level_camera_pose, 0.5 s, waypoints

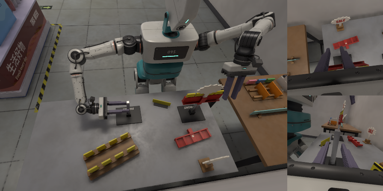R -57 796 444, 99 9 14, 14 0 -99, 42. L 443 560 385, 6 91 -42, -99 0 -14, 35. Base. Camera 1676, 5 83 56, 100 -6 0
R486699361599509514514500401042 L611640346506591458401500486035 B500500500

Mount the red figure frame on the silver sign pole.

R482698360599509514514500401042
